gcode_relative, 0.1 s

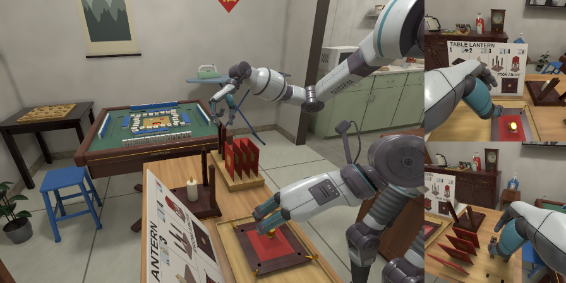R 611 -433 221, 1 47 -88, 100 0 0, 20, tips 22 30 153, 22 87 155, 9 54 93. L 663 111 207, 14 -53 -84, -97 -24 0, 57, tips 22 -20 153, 30 -97 154, 5 -97 154. Camera 888 447 576, -22 -87 -44, -97 26 -3

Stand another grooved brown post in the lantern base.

T1 G91 G1 X-0.2 Y2.0 Z-8.4 A0.0 B0.0 C0.0 S20.7
T2 G91 G1 X0.0 Y0.1 Z0.0 A0.0 B0.0 C0.0 S57.2
